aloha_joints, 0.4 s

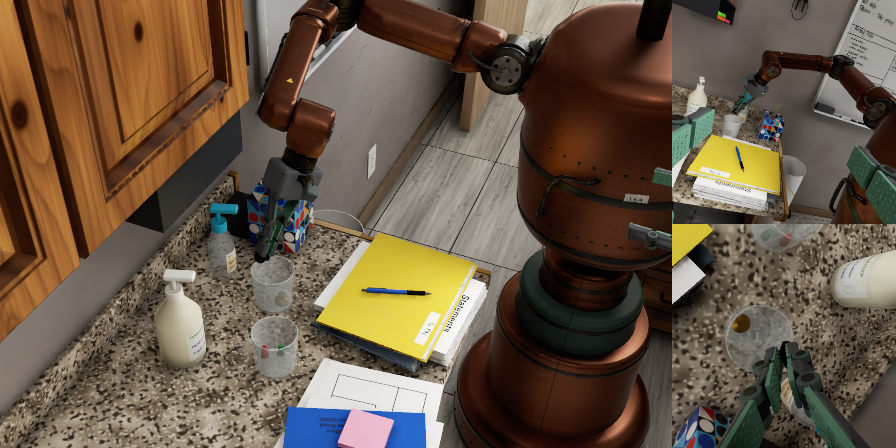R joints 20 105 -24 101 -96 61 -43, 527 -575 143, 34 -22 -92, 80 -44 40, 8. L joints 37 32 2 112 -64 79 -35, 443 63 397, -12 -99 -7, -99 11 8, 138. Torso joints 314. Camera 1582 31 1192, -71 -31 -63, -41 91 1
[0.652, 0.555, 0.037, 1.955, -1.112, 1.383, -0.617, 1.00, 0.357, 1.833, -0.423, 1.767, -1.674, 1.059, -0.747, 0.06, 0.314]

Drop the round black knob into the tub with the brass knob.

[0.652, 0.555, 0.038, 1.955, -1.112, 1.384, -0.617, 1.00, 0.424, 1.653, -0.455, 1.560, -1.559, 1.208, -1.081, 0.00, 0.314]
